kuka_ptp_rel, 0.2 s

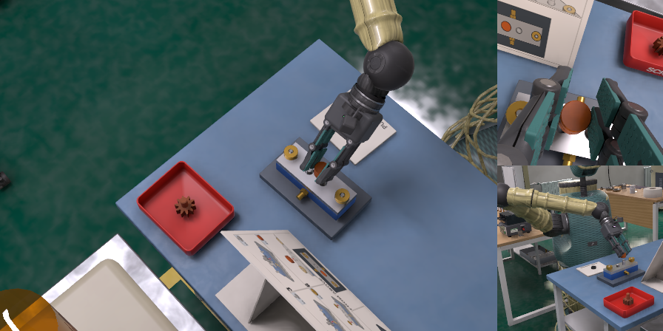R joints 129 34 68 124 -107 -57 -103, 694 32 132, 65 27 -71, 38 -93 0, 27. Torso joints 433. Camera 999 560 1360, -13 -43 -89, -93 38 -4

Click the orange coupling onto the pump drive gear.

PTP_REL {A1 0.04, A2 -0.22, A3 -0.06, A4 0.28, A5 -0.41, A6 0.15, A7 0.10}
GRIP(14.6)
